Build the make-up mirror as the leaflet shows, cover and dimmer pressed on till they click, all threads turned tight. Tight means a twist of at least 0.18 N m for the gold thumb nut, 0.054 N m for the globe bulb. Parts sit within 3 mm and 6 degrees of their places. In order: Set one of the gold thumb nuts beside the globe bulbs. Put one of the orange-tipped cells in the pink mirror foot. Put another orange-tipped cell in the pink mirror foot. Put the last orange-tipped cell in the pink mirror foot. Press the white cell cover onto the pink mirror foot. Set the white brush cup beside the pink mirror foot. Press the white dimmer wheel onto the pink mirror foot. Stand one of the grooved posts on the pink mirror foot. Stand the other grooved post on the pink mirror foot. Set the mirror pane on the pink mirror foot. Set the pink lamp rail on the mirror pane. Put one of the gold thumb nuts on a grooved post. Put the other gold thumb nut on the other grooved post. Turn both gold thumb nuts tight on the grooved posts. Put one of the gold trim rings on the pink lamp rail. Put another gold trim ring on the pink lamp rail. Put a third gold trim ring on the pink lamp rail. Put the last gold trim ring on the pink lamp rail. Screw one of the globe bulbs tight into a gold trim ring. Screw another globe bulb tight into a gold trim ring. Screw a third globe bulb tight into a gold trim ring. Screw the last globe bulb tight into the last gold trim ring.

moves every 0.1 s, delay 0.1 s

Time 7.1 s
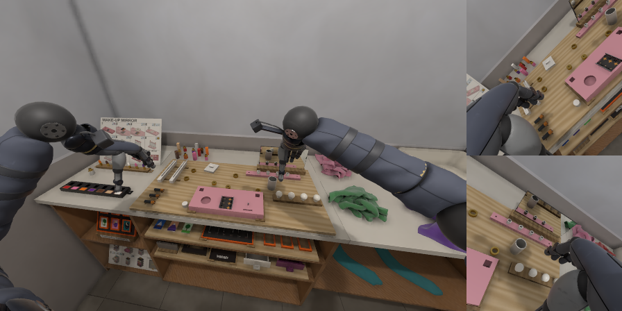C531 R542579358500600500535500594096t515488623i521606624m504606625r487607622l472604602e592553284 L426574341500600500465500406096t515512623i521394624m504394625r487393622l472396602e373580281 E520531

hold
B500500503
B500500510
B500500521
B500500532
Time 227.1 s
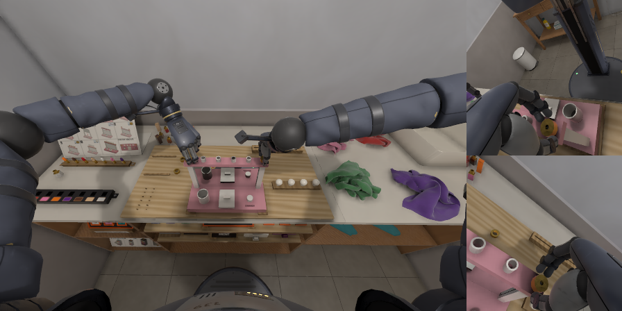C548 R526604339501600500493500600028t514525625i524567625m507568625r490540561l478540554e601525296 L459604339500600500432500573028t515475624i523432626m506432625r490459561l478461556e395547301 E500548

R501499501500460501500r500500502l501499503e521506483 Lr500500502
R500499501500473501500r500500502e514511491 L499500500r500500502l501500502
R499499500500488501500r500500502l500500502 Lr500500502
R500500500500497500500r500500502 Lr500500502
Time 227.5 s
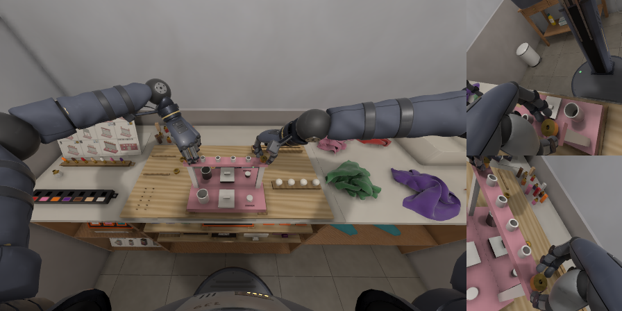C548 R526604339500600500440500580028t515525625i524568625m506568625r490540564l479539558e610528289 L458604339499600500430499571028t515475624i523432626m506432625r490459564l478461558e394547300 E500548

R500500500
Lr500501501
R500500499t500506500i500496500m500495500 Lt500495500i500506500m500505500
R500500498
R500500498t500506500i500496500m500495500 Lt500495500i500506500m500505500
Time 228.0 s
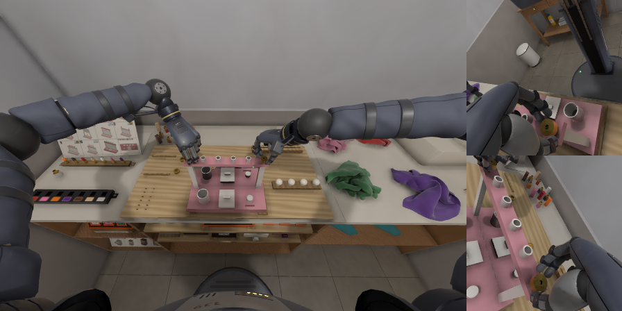C548 R526604339500600500437500578023t515528625i524566625m506566626r490540566l479538559e611529289 L458604339499600500430499572023t515473624i523435626m506434625r490460566l479461560e394547300 E500548

Rt500500499i500496500m500496500 L500500500t501500500i500501500m500501500
Rt501511497i499496499m500495498r500500499l500501500 L500500500500501500500t501490497i500506498m500504498r500500499l500500499
Rt502521493i498491497m500491496r500500497l501501498 Lt502479493i499511496m500509496r500500497l500500497
R500500500500508500500t504529489i498488496m499488494 L500500500500508500500t503473490i498514495m500512495
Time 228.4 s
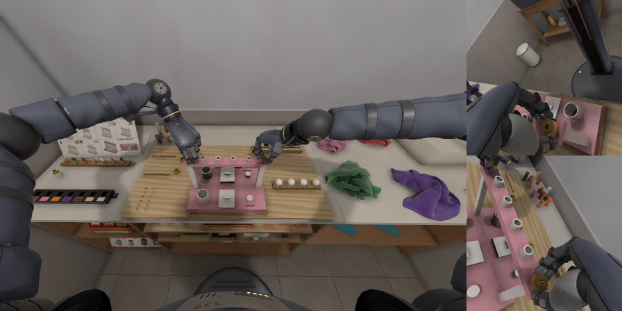C548 R526604338500600500438500578019t515530624i524564625m506563626r490540566l479539559e611529288 L458604339500600500431499572019t515471624i524437626m506437625r490460566l479461559e394547301 E500548

R500500499500522500500i498488496r500500497l501500497 L500499500500521500500r500500497l501500497e516499511
R500500500500534500500t505528489i498487495m499487494r500500497 L500499500500534500500t502474490i497514495m500513495r500500497
R499499501500542500500r500500497l500500498 L500499500500542500500r500500497l501499498e530496517
R499499501500546500500r500500497l500500498e468494523 L500499500500546500500r500500497l500500498
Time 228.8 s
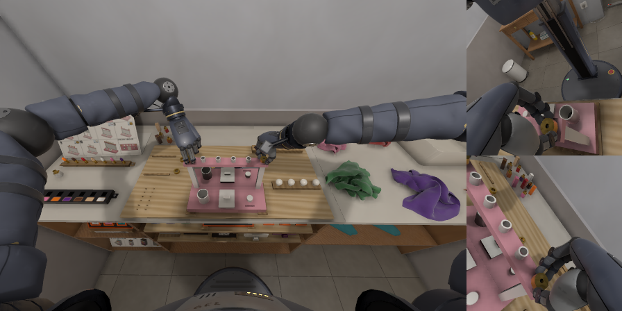C548 R526604338500600500462500592016t514532624i524563625m505562625r490540562l479539556e609529291 L458604339500600500454500589016t517469624i524438625m506438625r490460562l479461556e400548305 E500548

R500499501500548500500 L500499500500547501500t500474490m499511495r500500497l500500498e530489513
R500499500501538500500i498488496r500501497l500501498 L499499500500537501500e523488509
R500499500501519499500 L499499499500519500500t496475490i498513495r500499498l500499498
R501499500500496499500t509526490m500488494l500501498 L500500499500495500500t495477491i499513496m500510496
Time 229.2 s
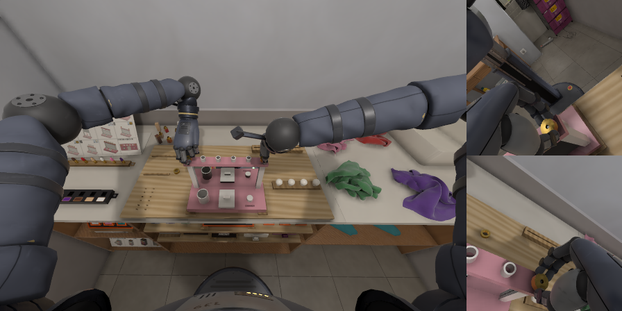C548 R526604338499600501526500596015t510532624i524562624m505562625r491540558l479540553e594527301 L458604339500600500518500598014t520468624i523439625m505439625r490460558l479460553e412543310 E500548

R501499500500472500500t510525491i498490497m500488495r499501499 L500500499500472500500t494478491i499512496m501509496e486500494
R501499500500468500500t510524491l500501499 L501499499500468500500r499499499l500499499
R500499499500482500500t507524491m501490496r500501499l500501499 L501499499500482500500t496478492i498509497
Rt504523491m501492496r500501499 Lt498479492i498508497r500499499l500499499
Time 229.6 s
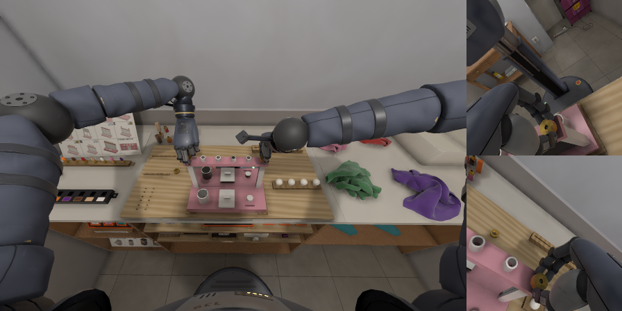C548 R526604338500600500498500600016t515531624i523563625m505560625r490541557l478541552e601528297 L458603339499600500489500599015t516469624i524440625m507437625r490459557l478459552e408543308 E500548

Rt502522492i499489496r500501499 Lr500498499
Rt502521493m500493497r500501499 Lt500479493
Rt501519494i499491497m500494497 Lt500481494i499507498m499510496
Rt500509498i499496499m500497499 Lt500491497i499503499m499505498
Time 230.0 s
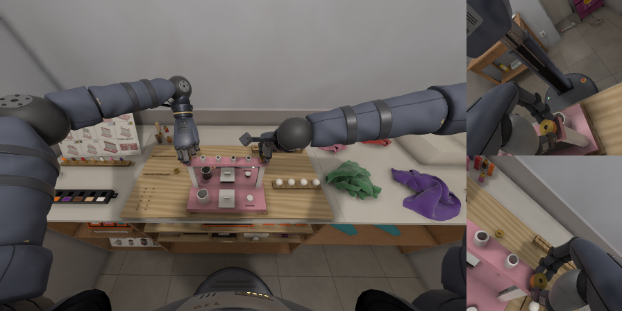C548 R527604338500600500494500600016t516531624i524564625m506561625r490543556l478542551e602528296 L458603339499600500484500599016t515469624i524440625m507437625r490457556l478458551e407544308 E500548

R498500500500499501500t500499500i499500500m500501500r500499500 L502500500500500500500t500500499i500499500m500499500r500501500
Rt500498500i500502500m500502500 L502500500500499500500t500502500i500498500m500498500
R499500499500498500500t501498500i500503500m500503500 L502500500500498500500t500502500i500497500m501497500
R500500499500492500500t501497500i500504500m500503500 L501500500500487499500t499503500i500497500m500496500
R500500500500483500500t500496499m500505500r500499502l500499501e512500491 L500500500501472499500t500503500i500497500
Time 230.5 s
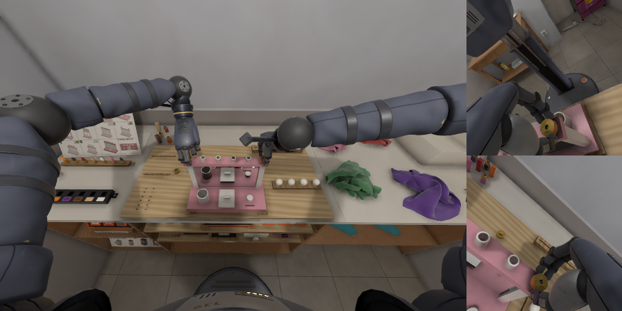C548 R526604338500600500492500600022t516528625i524566625m506564625r490542556l478542551e603528296 L458604339499600500483500599021t515472624i524437625m507435625r490458556l478458551e407544308 E500548

R500500499500476500500t499497500i500501500r500499506l501498505 L499499499501465500500t500502500i500498500
R500499499500471500500r500499505l500499504 L499499499500465500500e475499485
R501500499500472500500t499500500l500499503 L500500500500476500500i500498500r500501502l500501501
R501500500500476500500r499501504l500500502 L500500500500490500500r500501504l501502505
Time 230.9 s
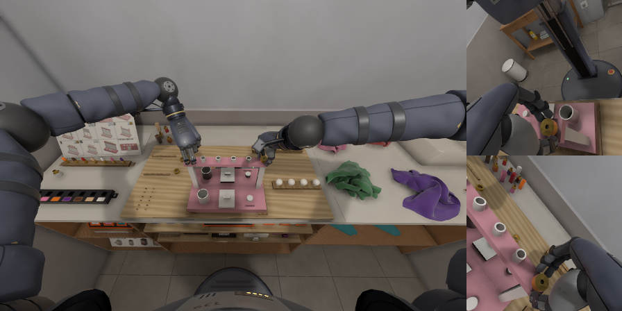C548 R526604338500600500456500590029t516525625i524568625m506568625r490540561l478540555e610529290 L458604339499600500437499578027t515475624i524434625m507431625r490458556l478458551e396544302 E500548

R501500501500485501500 Li500498500l500501504
Rl500500502 Lr500501506l501502504
R500500500500499500500r500500502 Ll501501504
Rl500500502 Lr500500504l501501504
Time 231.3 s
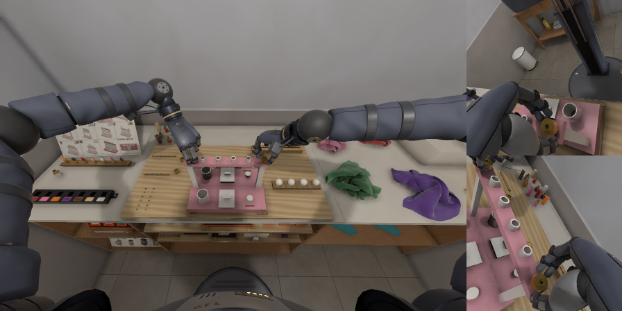C548 R526604338499600500440499580028t515525624i524568625m506568625r490541564l478540557e611530288 L458604339499600500434499575028t515475624i524432625m507431625r490460561l478460555e396544301 E500548

Rt500501500i500499500m500499500r500499501l501499502 Li500501500m500502500r500500503l500500503
Rt500505500i500496500m500495500 Lt500496500i500504500m500505500
R500500499i500496500 Li500504500m500505500
R499500499t500504500i500495500m500495500 Li500505500m500505500
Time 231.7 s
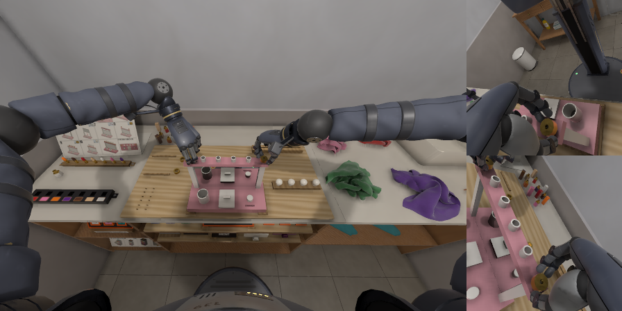C548 R526604338500600500440500580025t515527624i524567625m506567625r490540566l479539559e612530289 L458604339499600500434499575025t515474624i524433625m507434625r490460566l479461559e396544301 E500548

R499500499t500501500i500499500m500499500 Lt501500500i499500500m500501500
R499500499500501500500t501511497i499496499m500495498r500500498l500501499 Lt501490498i499504499m499505498r500500499l500500499
Rt502522493i499491497m500491496r500500497l501500497 L500500500500501500500t502479493i498509497m499510495r500500497l501500497
R500500500500510500500t503527489i498488495m499488494l501500497 L500500500500511500500t502474490i498512496m499513494
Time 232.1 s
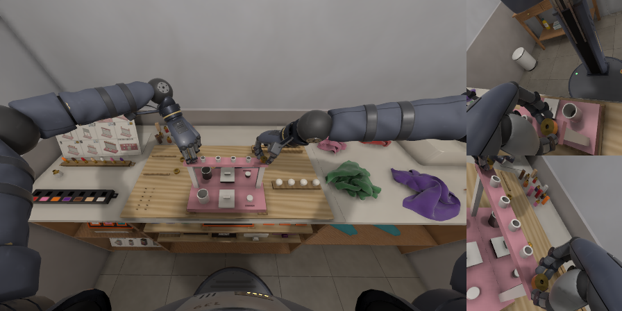C548 R526604338500600500441500581019t515529624i523564625m506564625r490540566l479539559e611530289 L458604339499600500434499575020t515471624i523437625m506437625r490460566l479461559e396544301 E500548

R500500500500524500500t503526490i498489496r500500497l501501497e490496508 L500499500500524500500t502476491r500500497l501499497e518499511
R500499500500535500500i498488496m499487494r500500497l501501497 L500499500500535500500t501477492i499512496r500500497l501499497
R500499501500542500500t502517495i499493498m500489496 L500499500500541500500t499475491i499514496m500512495r500500497e529498516
R501499501500544500500t504519494i499492498m500487495r500501497l500500498 L500500499500544500500i499514495r500500497l500500498
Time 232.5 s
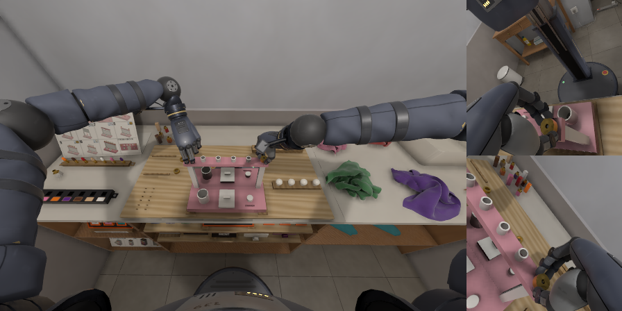C548 R526604338500600500467500594016t513532623i523561624m506564625r490540562l479540555e608529292 L459604339500600501461499592016t518469624i523437625m505439625r490460562l479460555e402544305 E500548

R502499501500544499500t507522492i499492498m500485494l500500498e464493523 L499500499500543501500i498515495r500500497l500500498e525496511
R501500500500531499500t508526490i498490497r500501497l500500498 L498499499500531501500t497476490l500500498
R501500500500514499500t509526490i497490496m499486494l500501498
R501500499500492500500t511525490r500501498 L497499499500491501500t494476490m501508496r499499499l500499499
